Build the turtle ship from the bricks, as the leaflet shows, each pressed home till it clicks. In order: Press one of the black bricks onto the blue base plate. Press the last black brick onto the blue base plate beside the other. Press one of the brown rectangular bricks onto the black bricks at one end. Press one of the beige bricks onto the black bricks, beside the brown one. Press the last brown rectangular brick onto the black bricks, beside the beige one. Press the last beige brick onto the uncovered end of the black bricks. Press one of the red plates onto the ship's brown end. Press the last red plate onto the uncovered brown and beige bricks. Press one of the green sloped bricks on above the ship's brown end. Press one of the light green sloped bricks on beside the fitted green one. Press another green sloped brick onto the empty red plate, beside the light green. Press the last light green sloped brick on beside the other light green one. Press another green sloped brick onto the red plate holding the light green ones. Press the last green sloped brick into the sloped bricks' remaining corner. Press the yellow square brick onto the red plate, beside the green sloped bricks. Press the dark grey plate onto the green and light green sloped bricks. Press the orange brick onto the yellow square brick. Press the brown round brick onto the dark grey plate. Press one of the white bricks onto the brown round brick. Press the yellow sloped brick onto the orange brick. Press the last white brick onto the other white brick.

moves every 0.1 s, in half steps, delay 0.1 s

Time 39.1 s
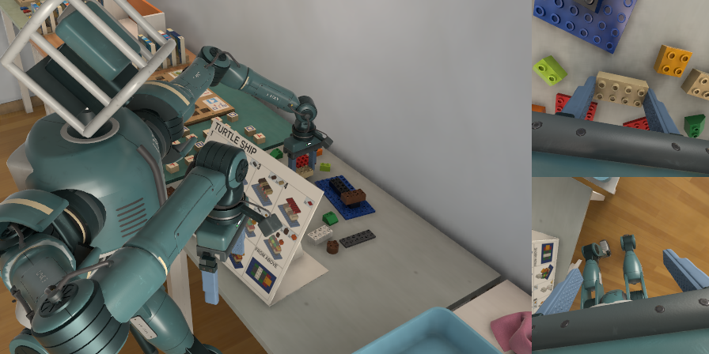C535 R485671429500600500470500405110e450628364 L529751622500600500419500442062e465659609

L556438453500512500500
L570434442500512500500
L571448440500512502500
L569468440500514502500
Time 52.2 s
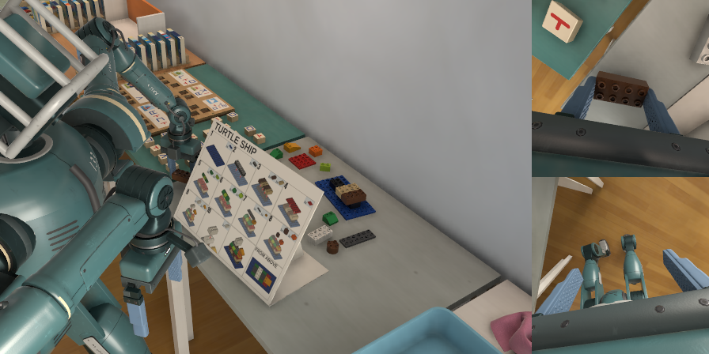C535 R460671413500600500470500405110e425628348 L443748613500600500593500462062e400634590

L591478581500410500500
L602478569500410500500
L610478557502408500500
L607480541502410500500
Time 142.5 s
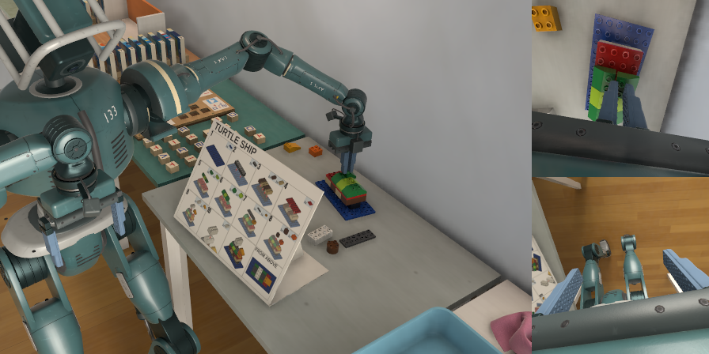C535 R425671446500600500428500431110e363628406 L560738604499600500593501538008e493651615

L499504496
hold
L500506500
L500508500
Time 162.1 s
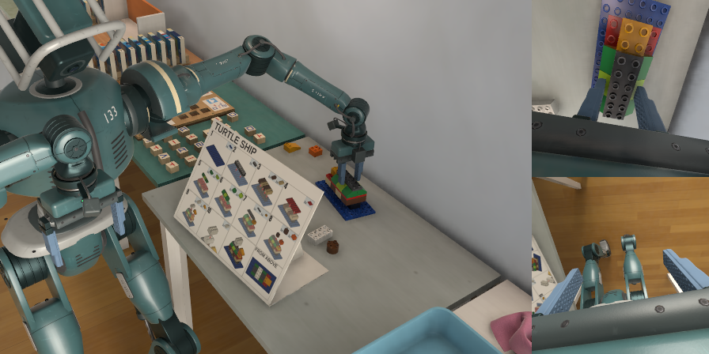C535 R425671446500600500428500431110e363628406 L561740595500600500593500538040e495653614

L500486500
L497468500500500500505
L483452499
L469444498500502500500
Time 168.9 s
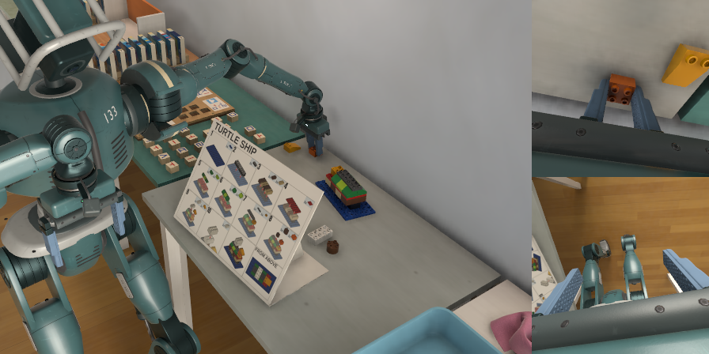C535 R425671446500600500428500431110e363628406 L542755659513599509444500583030e477661626

L504472486500492500500
Re500500500 L507452465500476500500e488462508
L514436443500460500500e491452505
L520422425498446501500e493448501
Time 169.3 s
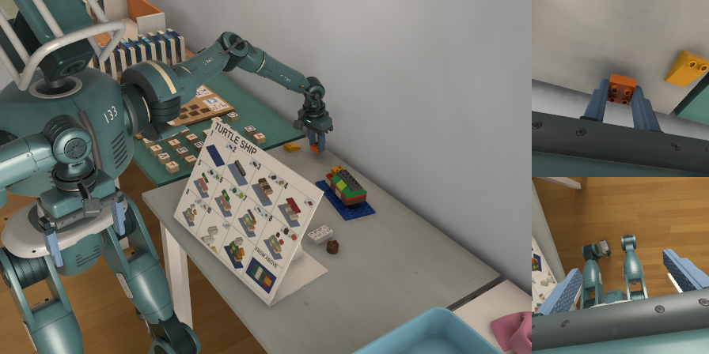C535 R425671446500600500428500431110e363628406 L544746652512599511431500573030e475653627

L520416416498438501500
L520420419500434500500
L520430425500432500500
L520458422498430501500
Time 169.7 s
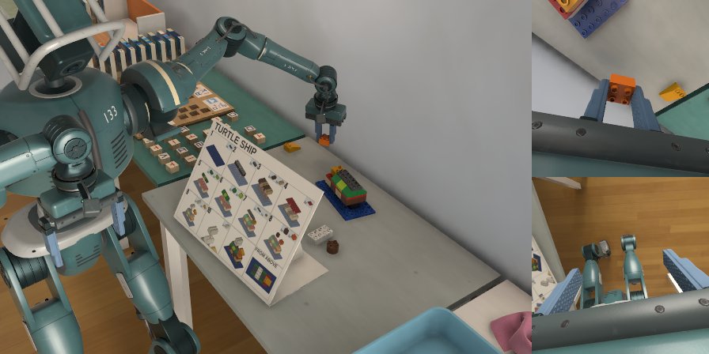C535 R425671446500600500427500431110e363628406 L548730637506599515408500540030e475646627

L522488415498430501500
L525510410499432498500
L523518411499434498500e544528475
L516522430500442500500
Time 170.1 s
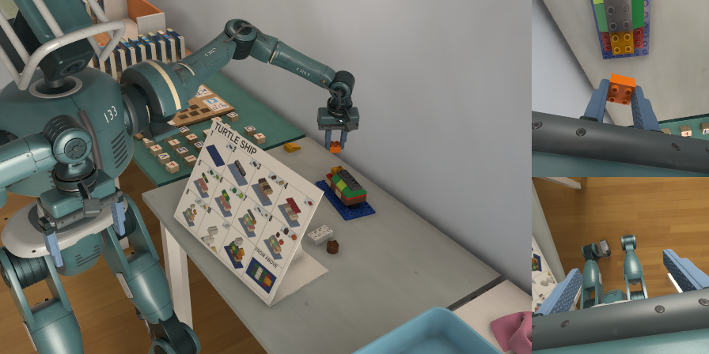C535 R425671446500600500428500431110e363628406 L552728618499599516401500490030e483645622

L512522455500456500500
L506520479500474500500
L502514493499488498500
hold
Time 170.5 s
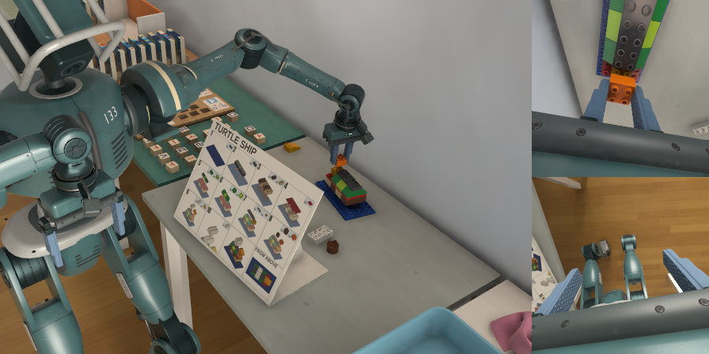C535 R425671446500600500428500431110e363628406 L555733610494599515407500463030e490650618

L498502501
hold
hold
L501502502500500503500
L503506503
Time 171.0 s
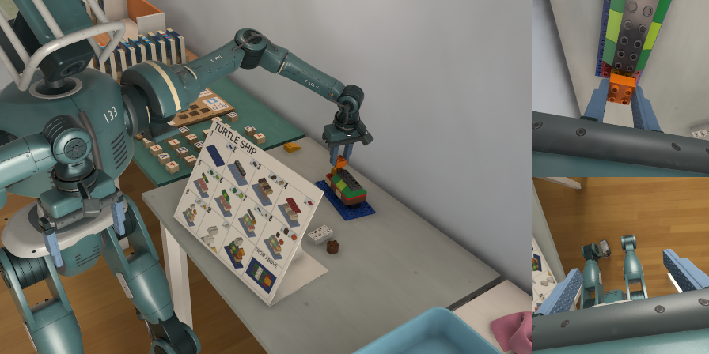C535 R425671446500600500428500431110e363628406 L554733610494599514407500462030e490650618

L503510500
L500512500
L500510497
L502506496
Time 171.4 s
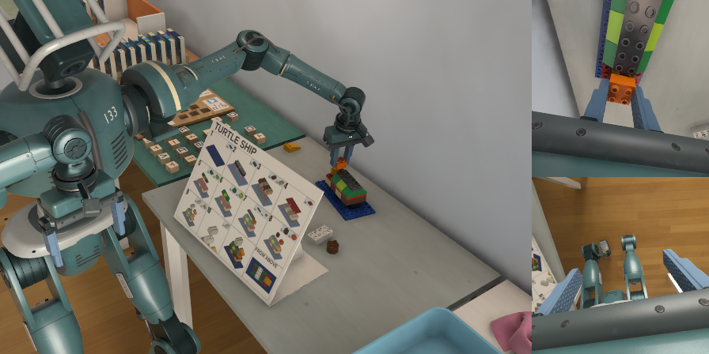C535 R425671446500600500428500431110e363628406 L555735610493599514407499462030e491651617

L500504497
L500504500
L500504500
L500506500
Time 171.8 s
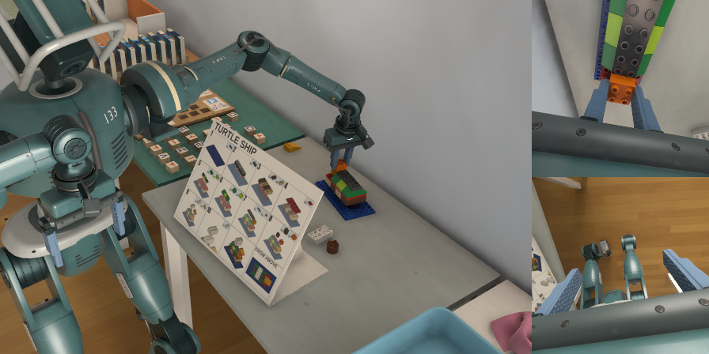C535 R425671446500600500428500431110e363628406 L555736609494599514407499462030e491651617

L500512500
L500518500
L500524500
L500528500
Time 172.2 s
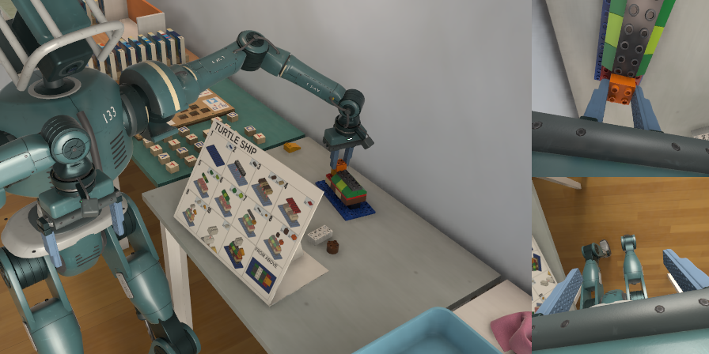C535 R424671446500600500428500431110e363628406 L555736610494599514408500462031e491651616

L500532500
L500536500
L500540500
L500542500
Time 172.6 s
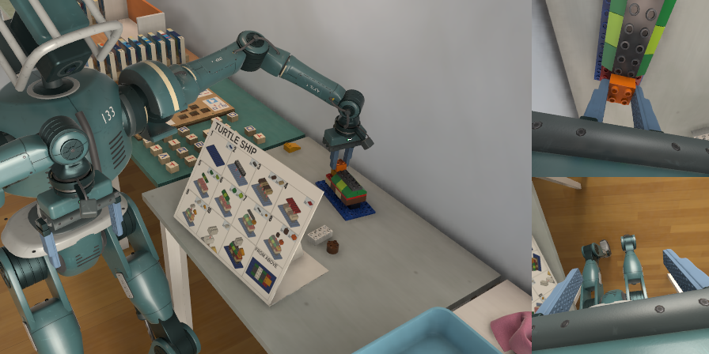C535 R424671446501600500428500431110e363628406 L555737610494599514408500462030e492651616

hold
hold
L500520500
L500502500501500502500
L500498500505500503500
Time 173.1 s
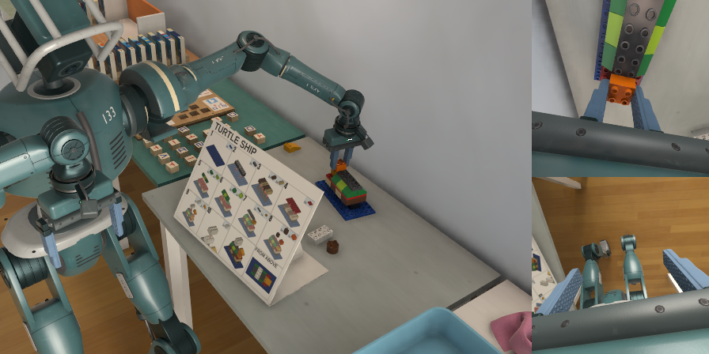C535 R424671446500600500427500431110e363628406 L555737610494599514408500462030e492651616

L500496500508500503500
L502496499508500503500
L500498500508500503500
L500502500
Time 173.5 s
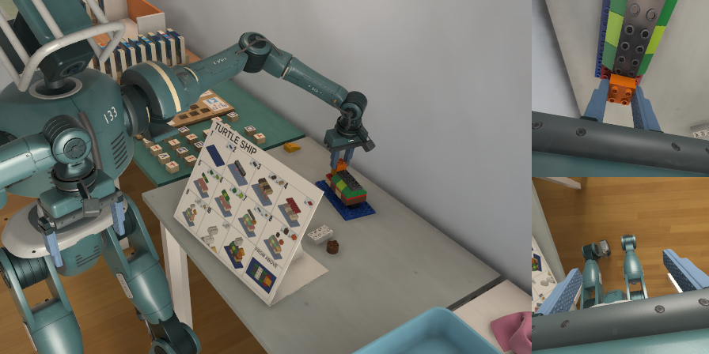C535 R425671446500600500428500431110e363628406 L555736610491598520408500462030e493652615

hold
L500504500
L500506500
L500512500
L500518500
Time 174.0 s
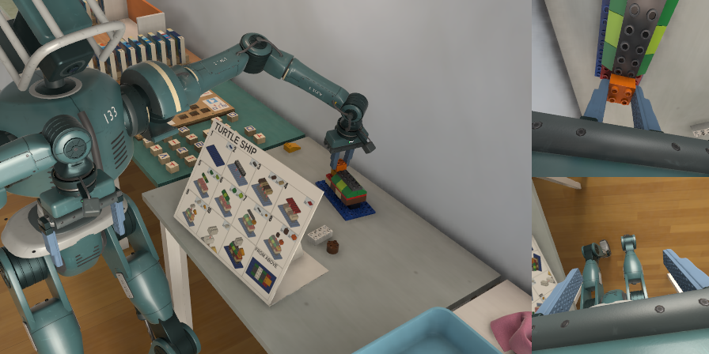C535 R425671446500600500428500431110e363628406 L555736610491597521408500462030e493652615

L500522500
L500528500
L500534500
L500538500
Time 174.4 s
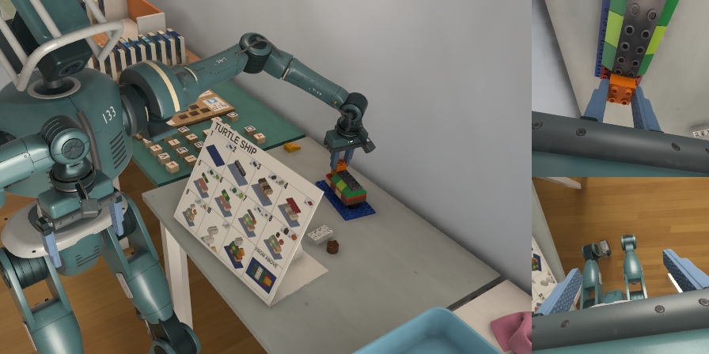C535 R424671446501600500428500431110e363628406 L555736610491598520408500462030e493652615

L500542500
L500544500
hold
hold
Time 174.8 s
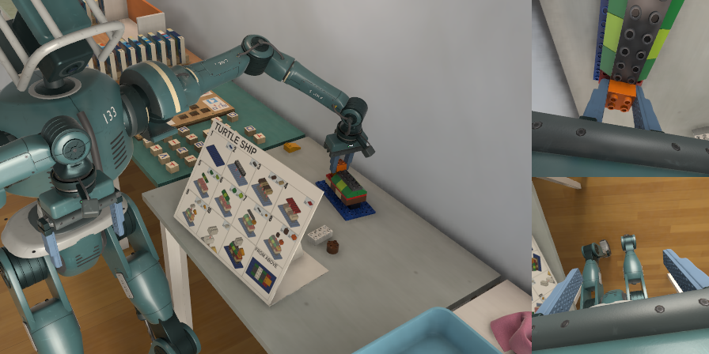C535 R424671446500600500428500431110e363628406 L555739610491597521408500462031e494653614

hold
L500508500
L500498500
L500496500504500502500
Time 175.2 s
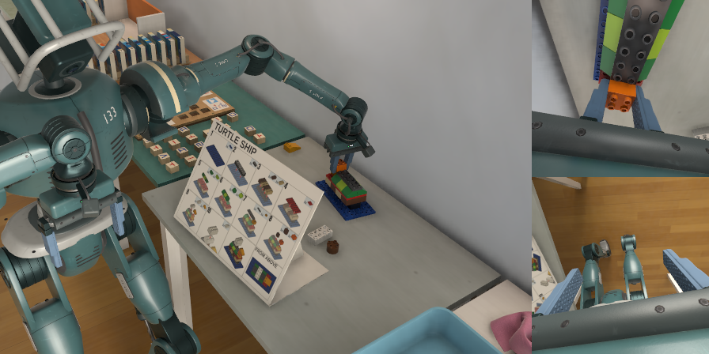C535 R425671446500600500428500431110e363628406 L555739610491597521407500462031e494653614

L500496500510500505500
L500496500510500505500
L500498500508500503500
L500502500
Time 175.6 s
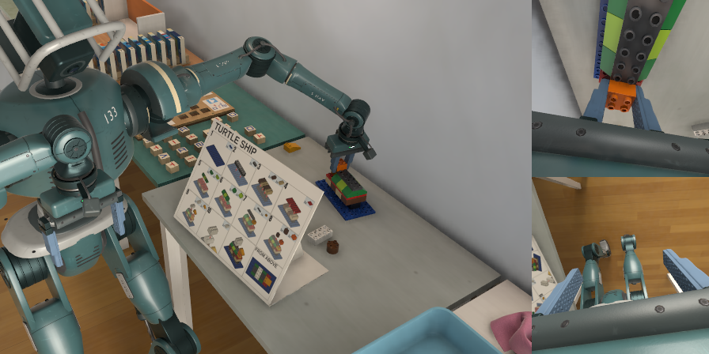C535 R425671446500600500428500431110e363628406 L555739610489596526408500462031e495654613

hold
L499504498
L499506498
L500512500
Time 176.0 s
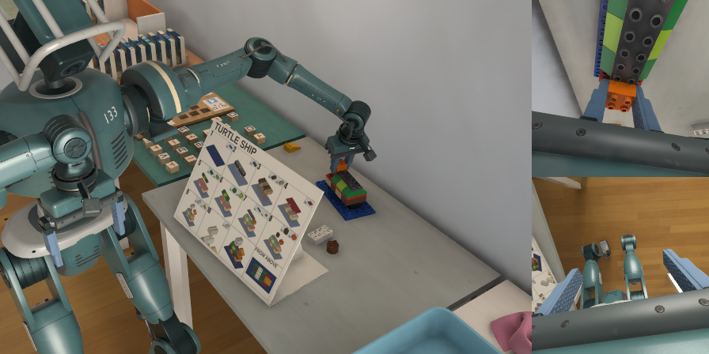C535 R425671446500600500428500431110e363628406 L555739610488595528408500462031e496654613

L500516500
L500522500
L500528500
L500532500
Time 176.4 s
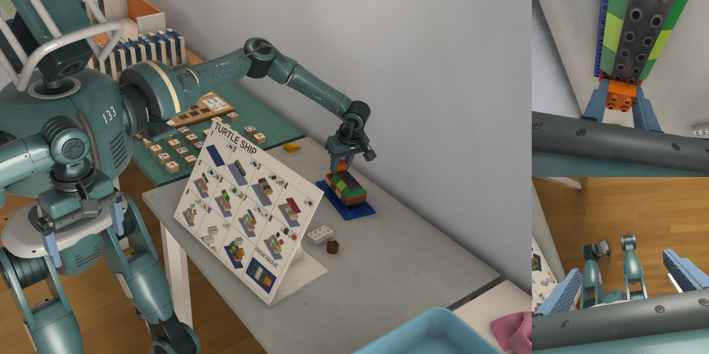C535 R424671446500600500428500431110e363628406 L555739610489596527408500462031e496654612

L500536500
L500538500
L500532500
hold
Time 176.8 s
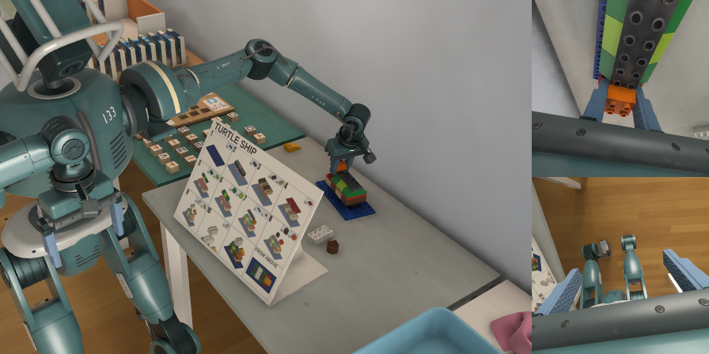C535 R424671446501600500427500431110e363628406 L555741610489595528408500462031e497655612

hold
hold
hold
L500512500
L500500500501500502500
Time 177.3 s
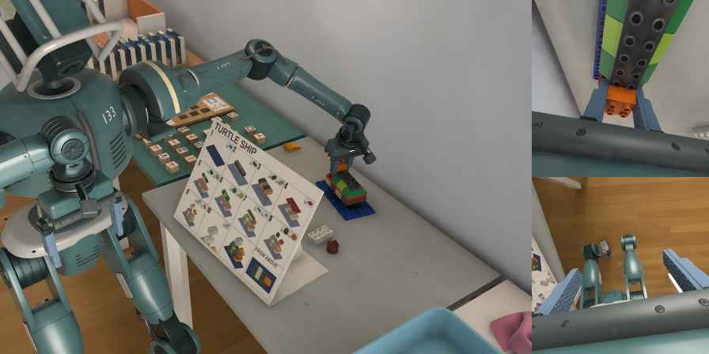C535 R424671446501600500428500431110e363628406 L555741610489595528408500462031e497655612

L500496500505500503500
L500496500510500505500
L500496500510502505500
L501500502510502505500
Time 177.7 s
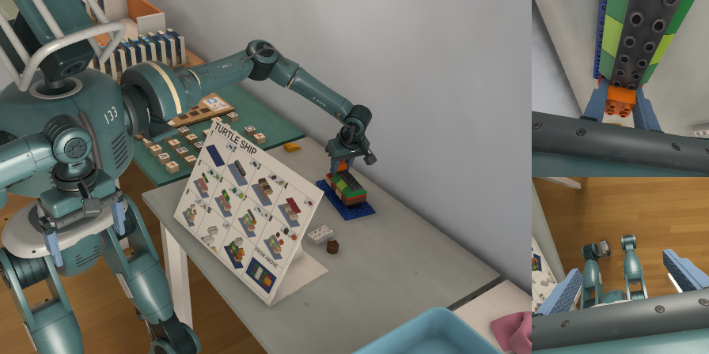C535 R425671446500600500428500431110e363628406 L555741610487594531408500462031e497656611

L500504500
L499506498
L497506500
L497506500
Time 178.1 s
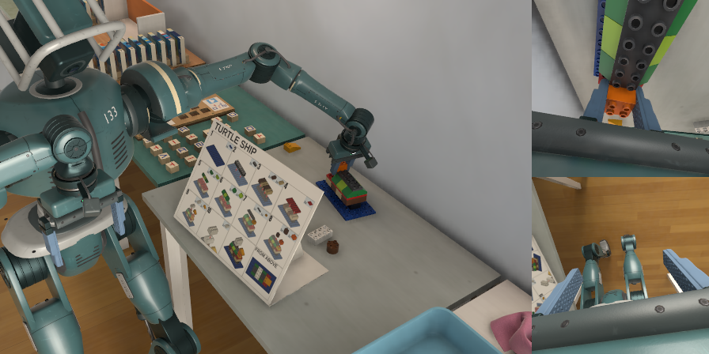C535 R425671446500600500428500431110e363628406 L555741610486593535407500462031e498657610

L498512501
L500518500
L500524500
L500530500
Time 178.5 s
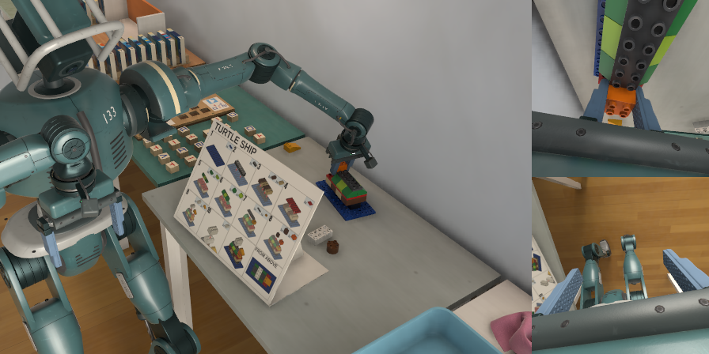C535 R424671446500600500428500431110e363628406 L555741610486593535407500462031e499657610

L500534500
L500538500
L500542500
L499540498
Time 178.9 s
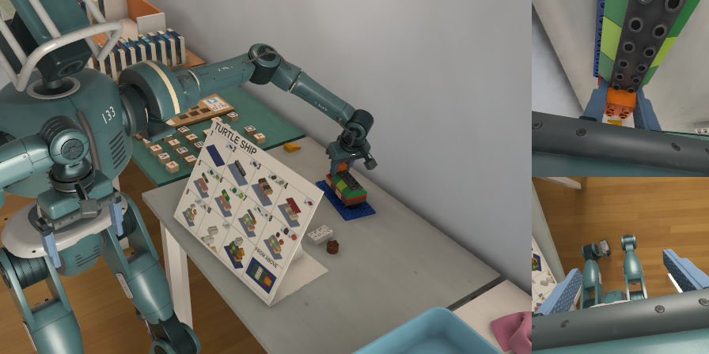C535 R424671446501600500428500431110e363628406 L555743610485593535407500462031e499657609

hold
hold
L500522500
L500510500
L500506500
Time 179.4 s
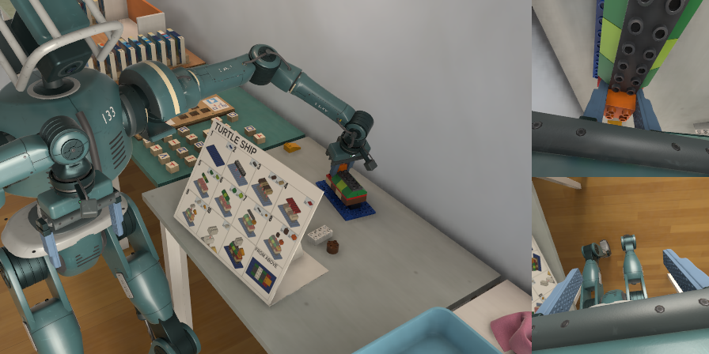C535 R424671446500600500428500431110e363628406 L555743610485592535407500462031e499658609

L500504500500500500513
L500502500
hold
hold
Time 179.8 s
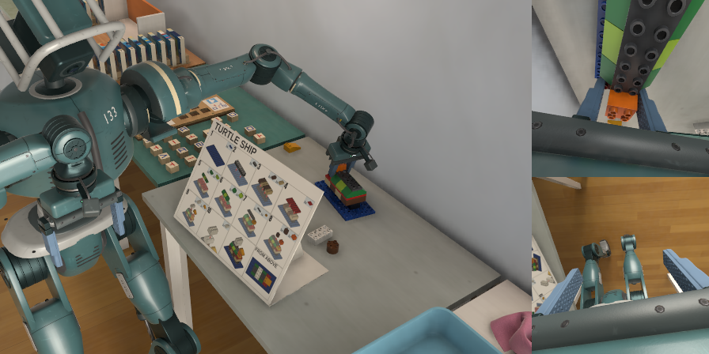C535 R425671446500600500428500431110e363628406 L555742610485592535407500462044e499657609

hold
L499498498496500498500
L499490498492500497500
L500484500483500493500
L502480499477500491500
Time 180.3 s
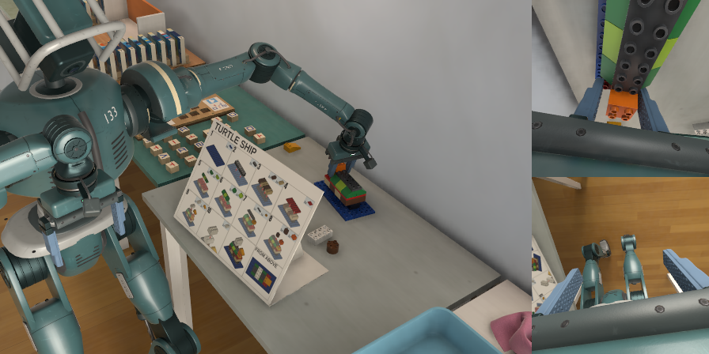C535 R425671446500600500428500431110e363628406 L555742609486594533407500462044e498656611

L502482499471500488500
L502484499470500487500e465478530
L500488500468500488500e464484529
L500492500468500488500
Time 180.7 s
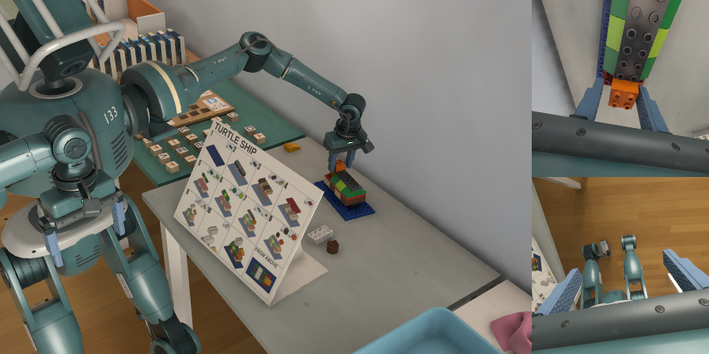C535 R425671446500600500428500431110e363628406 L555738609494599514407500462044e492651616

L500496500474500491500
L500498500481502493500
hold
L500502500496500498500
